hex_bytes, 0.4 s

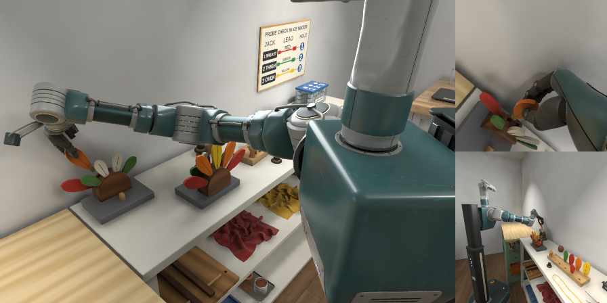R -420 426 766, 24 93 29, -75 -1 66, 4, tips 16 37 124, 24 56 125, 7 56 125, -10 43 56, -22 42 51. Base. Camera 619, 0 48 88, 100 0 0

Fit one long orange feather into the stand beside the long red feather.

80B806867800800800FFF800800800800800800800800800800800800800800800800800800
